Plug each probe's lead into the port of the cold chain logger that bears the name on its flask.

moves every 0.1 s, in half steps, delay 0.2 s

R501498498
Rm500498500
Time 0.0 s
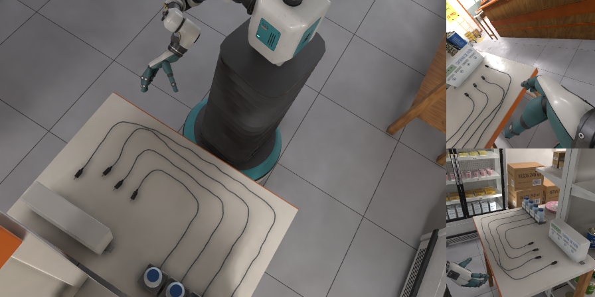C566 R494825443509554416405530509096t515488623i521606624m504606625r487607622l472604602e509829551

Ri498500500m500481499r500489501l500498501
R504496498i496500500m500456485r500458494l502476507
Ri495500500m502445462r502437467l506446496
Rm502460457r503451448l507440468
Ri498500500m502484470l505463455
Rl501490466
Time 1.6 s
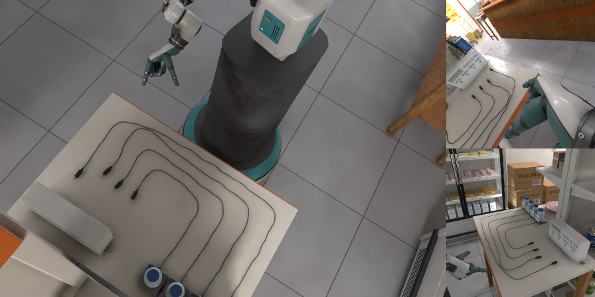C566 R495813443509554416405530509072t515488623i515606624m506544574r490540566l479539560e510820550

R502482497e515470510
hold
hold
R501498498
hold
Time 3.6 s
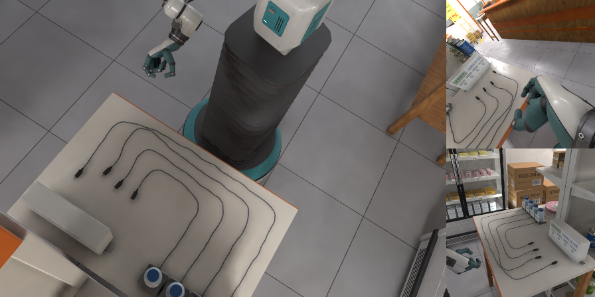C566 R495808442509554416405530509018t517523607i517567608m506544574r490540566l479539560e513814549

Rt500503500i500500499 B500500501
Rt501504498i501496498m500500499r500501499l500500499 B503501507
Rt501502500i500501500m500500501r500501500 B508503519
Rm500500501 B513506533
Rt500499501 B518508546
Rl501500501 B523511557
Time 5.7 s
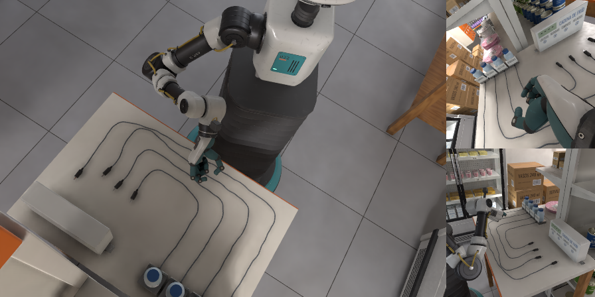C566 R541808356555554436417530454014t517527607i517567607m506544574r490540566l479539560e495813455

hold
hold
hold
R508496498498500496500
R514494497497498491500
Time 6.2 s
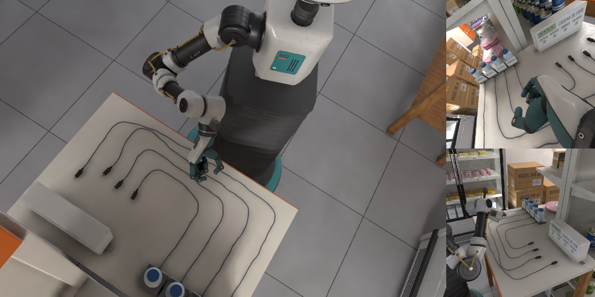C566 R540808357555554436417530454014t517527607i517567607m506544574r490540566l479539560e495814455

R518490498496498485500
R524488497495498479500
R528486495494498474500
R532482496494498469500
R534478497492498465500
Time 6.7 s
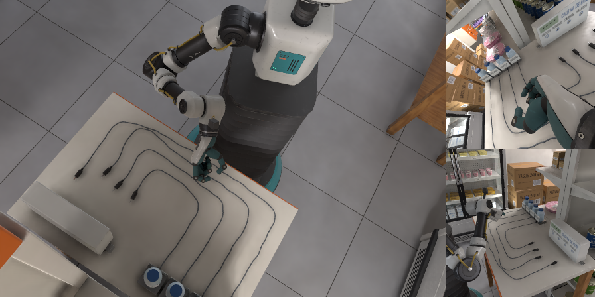C566 R544806356561546435421537452014t517527607i517567607m506544574r490540566l479539560e495814456

R538472497492498458500
R538468497491498453500
R537462499493498447500
R534456499493500439500
R530450499494500435500
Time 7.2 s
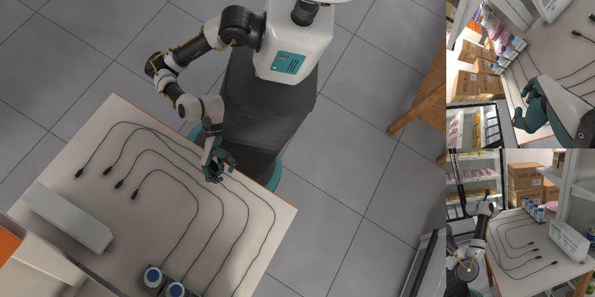C566 R553799355573518434439559447014t517527607i517567607m506544574r490540566l479539560e497815457

R524446500495500431500
R516442501498500426500
R506438502500500420500
R494436501500500415500
R481436499501502411500
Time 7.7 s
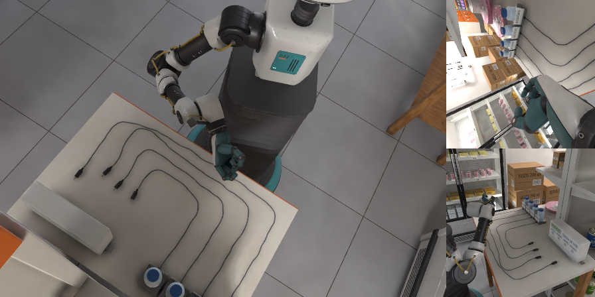C566 R559786355571474434477580444014t517527607i517567607m506544574r490540566l479539560e498817460

R465438498502502406500
R451444497502502402500
R436452497505504399500
R423460495504504396500
R413472496504504396500e512508518
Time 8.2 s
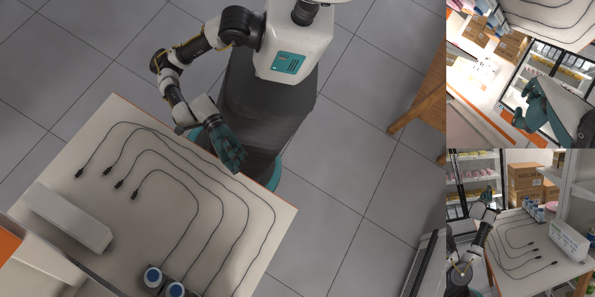C566 R552768355530432433542573446014t517527607i517567607m506544574r490540566l479539560e501819464

R403488496502506395500e511506520
R393502499501510393500e511506520
R388514500496512393500
R387522502489514390500
R392524505480514389500
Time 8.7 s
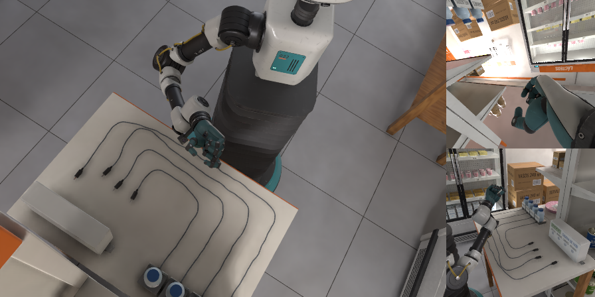C566 R522763354455444430583502444014t517527607i517567607m506544574r490540566l479539560e503820468

R402524508470514392500
R412528512464516397500
R422536514460518399500
R431544518457518404500
R443548519455520410500
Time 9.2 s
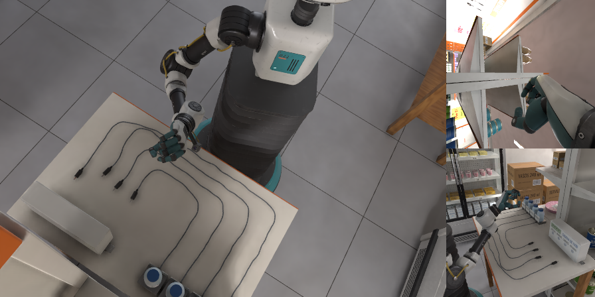C566 R492772356418500442538424447014t517527607i517567607m506544574r490540566l479539560e510824467

R450554519454524415500
R460558519454526419500
R470562518454526427500
R479564520456528433500
R488562521460530438500
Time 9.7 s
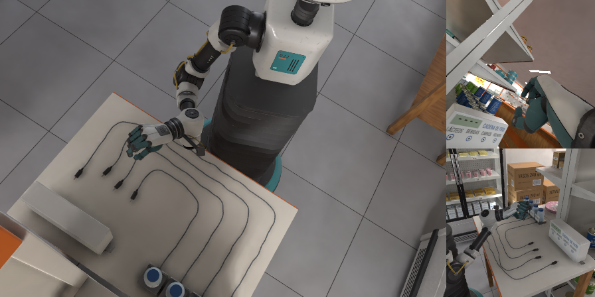C566 R477788361427544447458411484014t517527607i517567607m506544574r490540566l479539560e522830459

R496558519464532443500
R503556517466532447500
R509552516469530454500
R511550515472530459500
R514544515476528464500
